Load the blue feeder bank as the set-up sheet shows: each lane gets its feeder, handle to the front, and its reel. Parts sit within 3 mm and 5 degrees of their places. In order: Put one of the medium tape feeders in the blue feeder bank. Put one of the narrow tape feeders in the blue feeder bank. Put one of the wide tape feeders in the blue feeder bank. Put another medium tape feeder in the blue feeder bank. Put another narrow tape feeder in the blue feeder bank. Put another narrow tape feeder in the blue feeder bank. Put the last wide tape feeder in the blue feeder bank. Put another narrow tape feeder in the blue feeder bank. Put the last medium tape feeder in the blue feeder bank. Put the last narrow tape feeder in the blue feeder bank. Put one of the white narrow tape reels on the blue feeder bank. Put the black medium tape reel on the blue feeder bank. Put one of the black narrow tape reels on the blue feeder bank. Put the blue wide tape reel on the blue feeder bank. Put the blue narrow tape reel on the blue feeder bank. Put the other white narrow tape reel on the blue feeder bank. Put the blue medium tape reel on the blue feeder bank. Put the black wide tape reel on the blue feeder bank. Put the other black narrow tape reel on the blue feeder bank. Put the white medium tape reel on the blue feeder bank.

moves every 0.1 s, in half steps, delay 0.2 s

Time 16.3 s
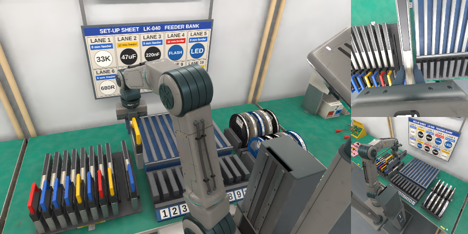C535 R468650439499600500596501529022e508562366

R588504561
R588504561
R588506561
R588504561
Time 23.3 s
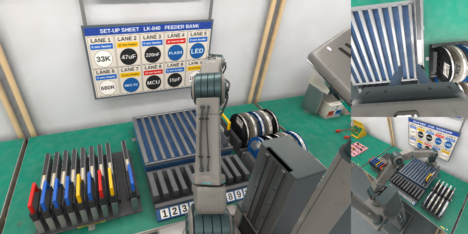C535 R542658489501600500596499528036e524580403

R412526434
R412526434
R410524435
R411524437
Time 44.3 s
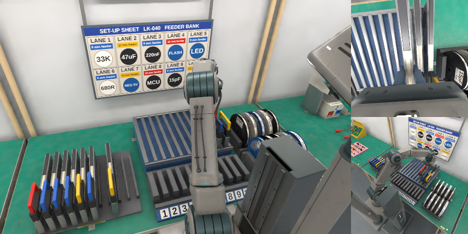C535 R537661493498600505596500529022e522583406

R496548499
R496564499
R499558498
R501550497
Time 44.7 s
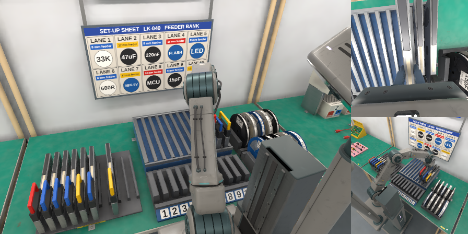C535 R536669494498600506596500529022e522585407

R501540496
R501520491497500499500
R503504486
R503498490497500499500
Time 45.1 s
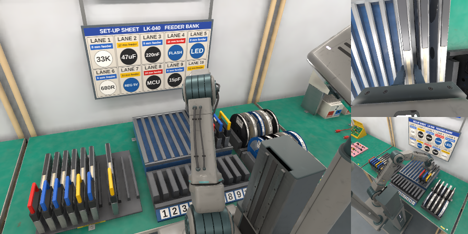C535 R536681494498600505596500529022e521588410

R502502495495500498500
R501506497492500496500
R501506497493500498500
R501500497
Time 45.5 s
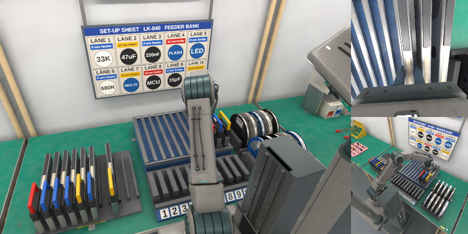C535 R536682493500600501596500529022e521590412

hold
hold
R501500497500500500510
R501500497500500500505
hold
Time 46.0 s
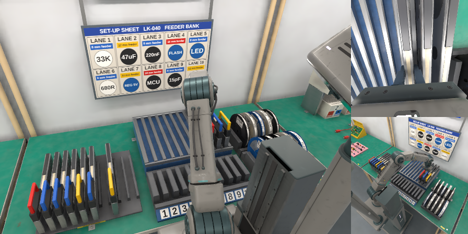C535 R536683493500600500596500529022e521591413

R499500498
hold
hold
hold
hold
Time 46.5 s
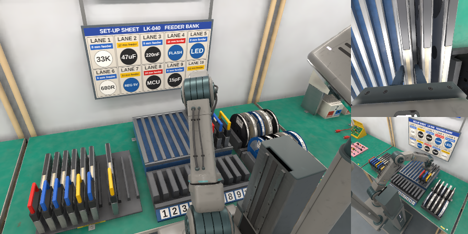C535 R537683493500600500596500529027e521591413

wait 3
R500500500
hold
hold
R500464500
R498428501
R494404496
R485406488
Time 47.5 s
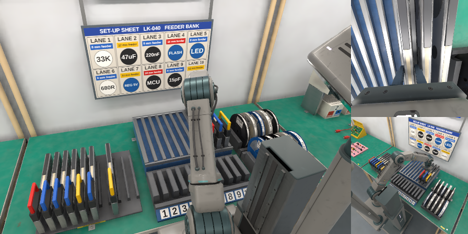C535 R536678493500600500596500529027e521589411

R459430470
R433462450500500500509
R416494439
R415512437
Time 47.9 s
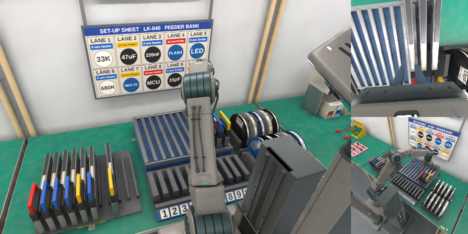C535 R530661489500600500596500529027e517581402

R415522435
R415522435
R413522436
R415522437
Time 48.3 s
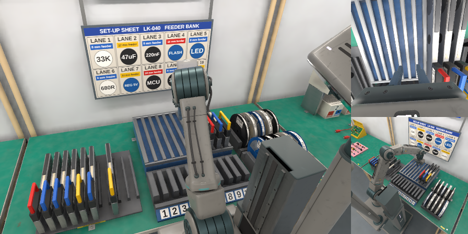C535 R512664475500600500596500529036e510574392

R415522437
R415522437
R415522437
R415522437
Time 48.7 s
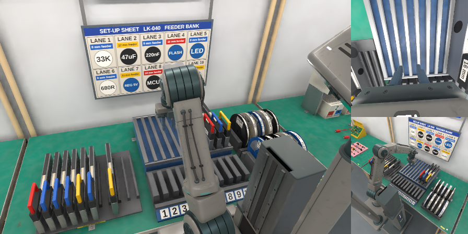C535 R494669462500600500596500529036e504570383

R413520438e482494475
R413522436
R415522437
R415522437
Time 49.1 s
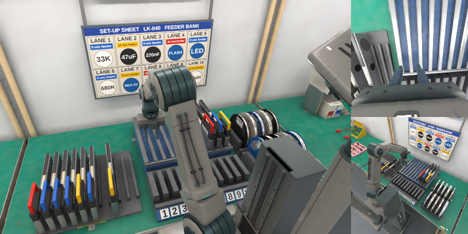C535 R475673449500600500596500529036e500569377

R415522437
R415522437
R415522437
R420522440
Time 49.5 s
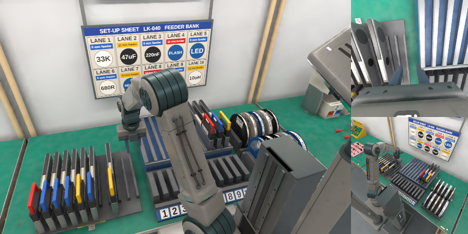C535 R457678435500600500596500529036e492570373

R433518450
R448512463
R472506481
R491502493
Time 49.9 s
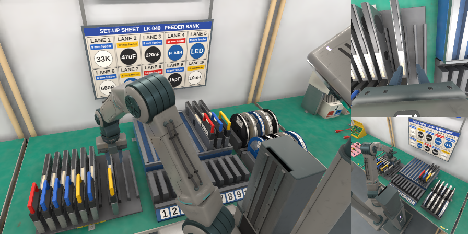C535 R442682425500600500596500529036e487571370

hold
hold
hold
hold
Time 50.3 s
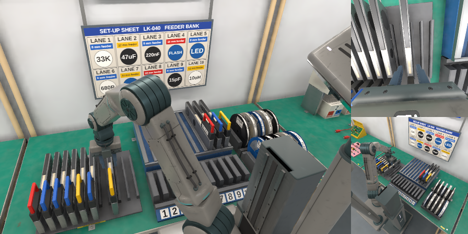C535 R439683422500600500596500529036e485572369

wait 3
R499522498
R500544494
R501554496500502500500
R501552497
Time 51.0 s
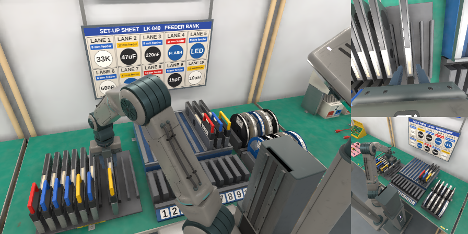C535 R439686422500600500596500529036e483573370

R502546499
R500538500
R500522500
hold
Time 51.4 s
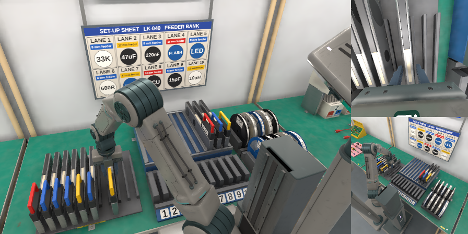C535 R439697421500600500596500528036e479577374

hold
R500498500500500500464
hold
hold
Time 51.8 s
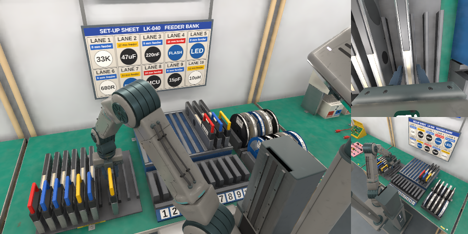C535 R439699421500600500596500528033e479577374

hold
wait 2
R500464500
R501426502
R507394508501500502500
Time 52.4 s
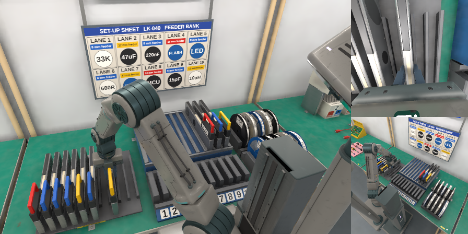C535 R439698421500600500596500529022e479577373

R521384516
R540398534
R560420548
R575446560
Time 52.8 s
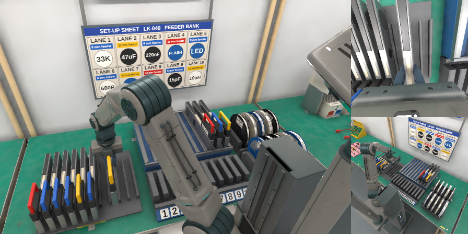C535 R442678424500600500596500529022e490569368

R581460564
R584472567
R586480567
R587484568e526502531
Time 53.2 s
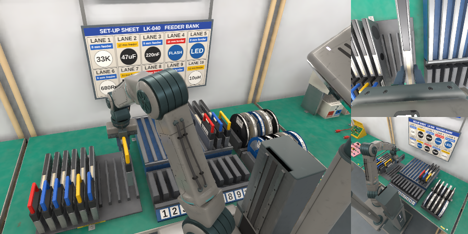C535 R458668436499600500596501529022e497567370

R587484568e525506533
R587484568e521508535
R586486567e519510536
R586486567e520512537
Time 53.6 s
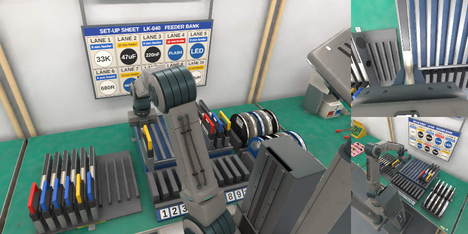C535 R476666451499600499596501529022e502568377

R586484567e521516539
R586484567502500499500e521516541
R586484567504500501500
R587486568506502500500
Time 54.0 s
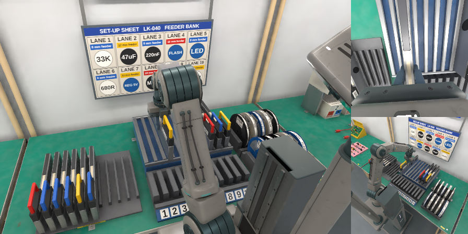C535 R495664465499600499596501529022e507571386

R587484568504502501500
R584484567504500501500
R581486564504500501500
R568486552504502501500
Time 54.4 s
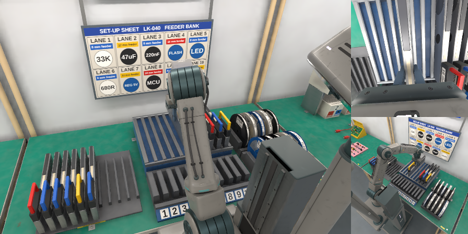C535 R513662480499600502596501529022e512576396

R550488539504502501500
R527490520
hold
R499490498
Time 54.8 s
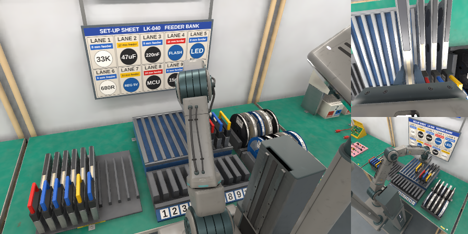C535 R527661490498600506596500528022e517581403

hold
hold
hold
hold
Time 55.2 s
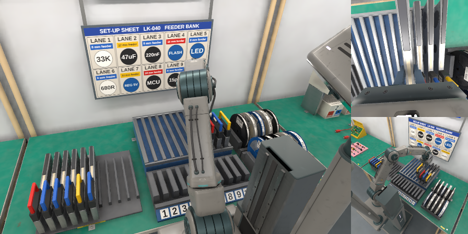C535 R527661491498600506596500528022e517581402

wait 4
R499522498500498500500
R498552501
R498566501
R499560498
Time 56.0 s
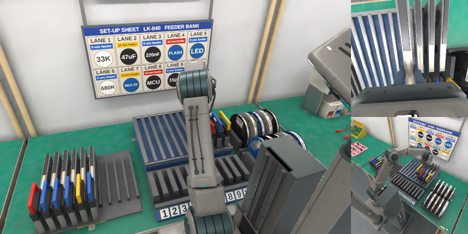C535 R527667491498600506596500529022e516582404

R501550496
R502540495497500499500
R504520492
R504506488497500499500
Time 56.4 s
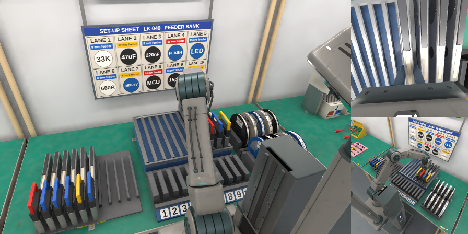C535 R527680491498600506596500529022e516586408

R503498490497500499500
R501502496495500498500
R501506497493500498500
R501504497493500498500
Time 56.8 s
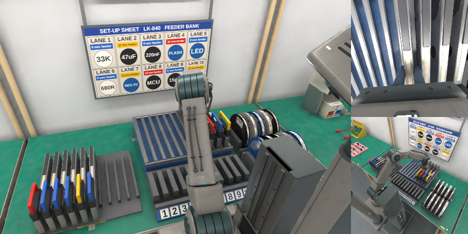C535 R527682490499600503596500529022e515587409

R501500497
hold
hold
R501502497500500500510
R501498497500500500505
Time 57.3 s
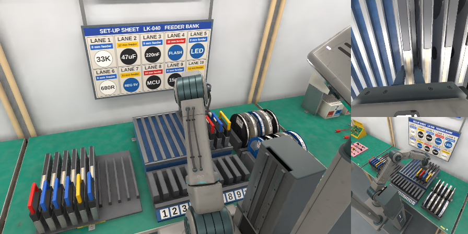C535 R527683490500600500596500529022e515589410

hold
hold
hold
hold
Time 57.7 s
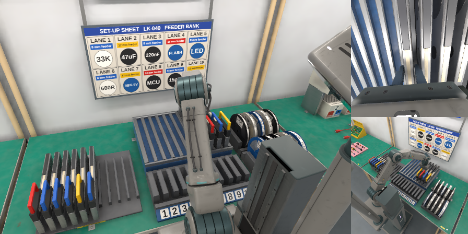C535 R527683490500600500596500529027e515589410

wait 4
R498500501
hold
R500500500
hold
hold
R500464500
R500428500
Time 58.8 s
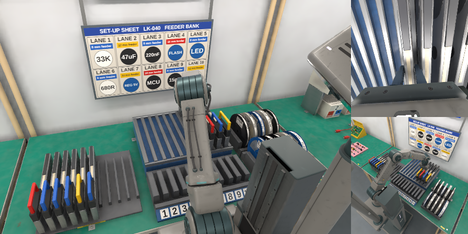C535 R527683490500600500596500529027e515589410

R494404496
R486404490
R461420474
R437444455
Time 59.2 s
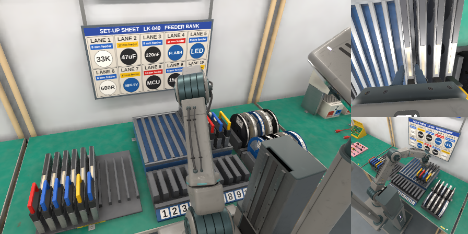C535 R526668490500600500596500529027e515583405

R421470441
R416490439
R413502438
R411504437
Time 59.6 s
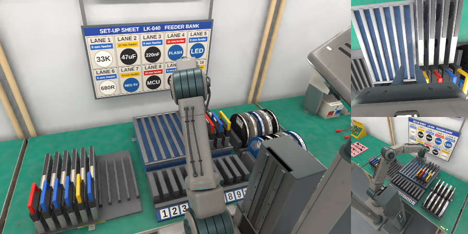C535 R512657480500600500596500529027e510575394

R413508436
R413514438
R414520440
R414524440
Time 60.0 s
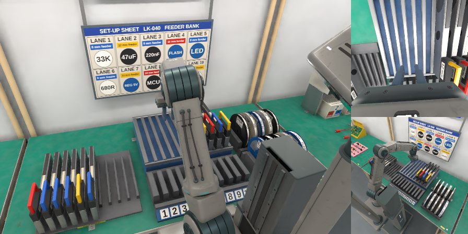C535 R494659467500600500596500529027e504570384

R416526439e484492474
R416528439
R417528441
R414528440
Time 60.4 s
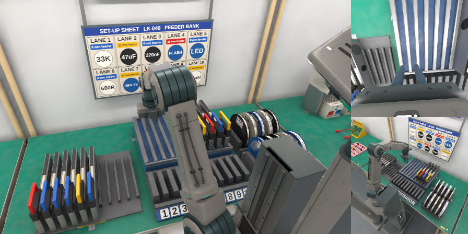C535 R475664454500600500596500529027e500569378

R416528439
R416530439
R416530439
R416528439
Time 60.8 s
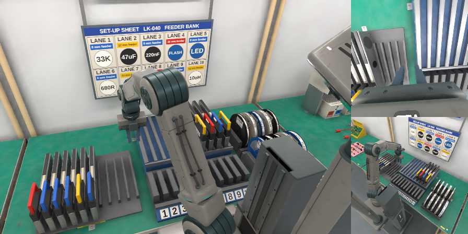C535 R457670441500600500596500529027e493569373

R416528439
R417528441
R417528441
R422526443
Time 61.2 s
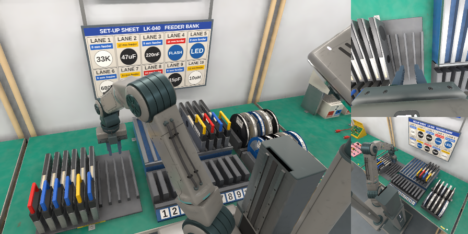C535 R439677428501600500596499529027e485572370

R433524452
R451518465
R473508480
R491502493
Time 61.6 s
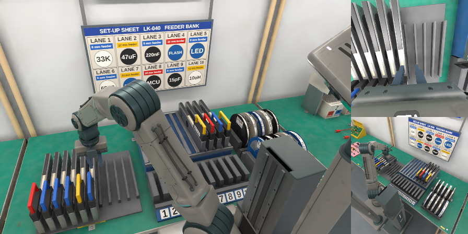C535 R423682418501600500596499529027e477576367

hold
hold
hold
hold
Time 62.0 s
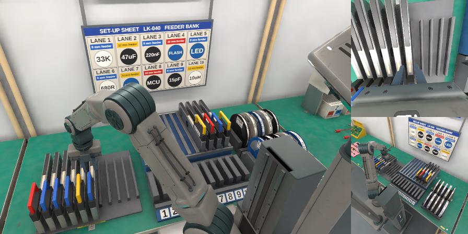C535 R421683416500600500596500529027e476576367

hold
R501524502501500502500
R501550502
R500558500
R500552500
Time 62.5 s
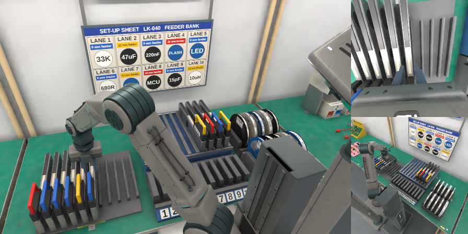C535 R421688416500600500596500529027e474578368

R500544500
R500538500
R500522500
hold
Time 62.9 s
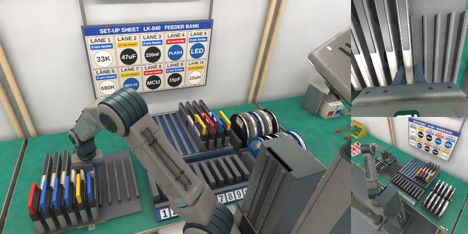C535 R421698416500600500596500529027e470582371

hold
R500500500498500501473
hold
R500498500500500500500
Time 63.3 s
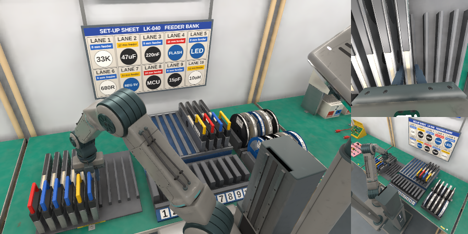C535 R421699416499600500596501529027e470582371

hold
hold
hold
hold
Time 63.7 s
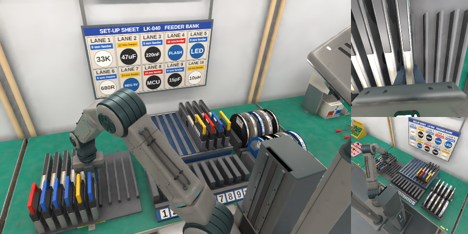C535 R421699416500600500596500529022e470582371

hold
R500464500
R501428502
R504396505
R514386510
R536402527
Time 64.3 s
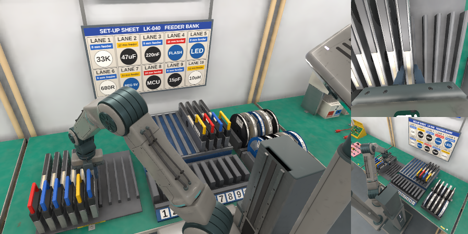C535 R422690416500600500596500529022e475577368

R561428546
R580456560e547480519
R583474563e542486523
R585482565e536492523
